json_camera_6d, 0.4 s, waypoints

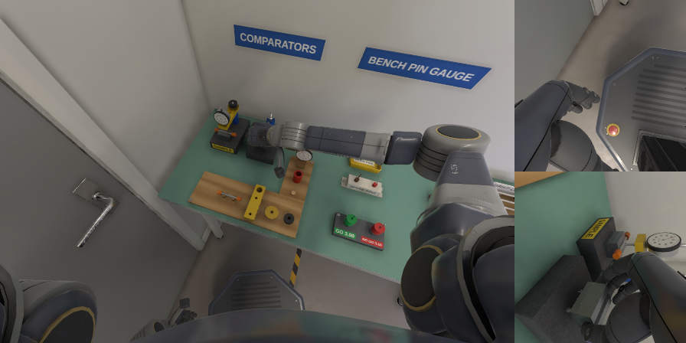R 22 -108 751, 19 -8 98, -97 -15 17, 44, tips 16 19 124, 22 79 125, 4 77 125, -12 72 122, -28 73 109. L -211 552 736, 58 68 45, 51 12 -85, 96, tips 15 12 123, 21 -106 124, 4 -106 125, -13 -107 122, -28 -104 102. Base. Head -4 58. Camera 1513, 0 -53 -85
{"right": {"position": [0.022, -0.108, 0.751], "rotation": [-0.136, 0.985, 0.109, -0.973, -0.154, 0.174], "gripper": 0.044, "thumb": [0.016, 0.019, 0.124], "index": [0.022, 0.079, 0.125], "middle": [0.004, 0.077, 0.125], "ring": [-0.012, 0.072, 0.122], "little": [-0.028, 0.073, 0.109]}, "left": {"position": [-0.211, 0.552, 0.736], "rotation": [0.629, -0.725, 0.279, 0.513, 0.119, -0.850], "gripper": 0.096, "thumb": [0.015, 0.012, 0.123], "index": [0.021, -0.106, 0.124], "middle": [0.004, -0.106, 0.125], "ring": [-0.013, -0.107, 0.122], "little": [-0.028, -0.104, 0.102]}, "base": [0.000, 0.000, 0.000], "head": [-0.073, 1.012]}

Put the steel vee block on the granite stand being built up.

{"right": {"position": [0.021, -0.107, 0.751], "rotation": [-0.139, 0.984, 0.110, -0.972, -0.157, 0.176], "gripper": 0.030, "thumb": [0.016, 0.051, 0.114], "index": [0.021, 0.058, 0.121], "middle": [0.004, 0.066, 0.122], "ring": [-0.012, 0.067, 0.121], "little": [-0.028, 0.073, 0.109]}, "left": {"position": [-0.211, 0.552, 0.736], "rotation": [0.629, -0.726, 0.278, 0.513, 0.120, -0.850], "gripper": 0.096, "thumb": [0.015, 0.012, 0.123], "index": [0.021, -0.106, 0.124], "middle": [0.004, -0.106, 0.125], "ring": [-0.013, -0.107, 0.122], "little": [-0.028, -0.104, 0.102]}, "base": [0.000, 0.000, 0.000], "head": [-0.073, 1.011]}
